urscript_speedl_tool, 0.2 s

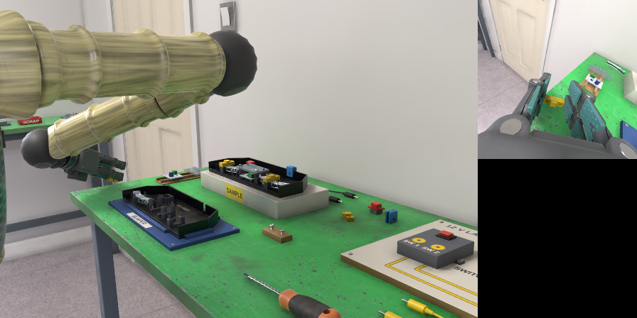R -345 301 1251, 43 43 80, 88 0 -48, 35. Camera 350, -1 22 97, 100 4 0

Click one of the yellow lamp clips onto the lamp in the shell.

speedl(in_tool([0.058, 0.056, -0.041, 0.01, -1.18, 0.03]), a=5)
rq_move(192)
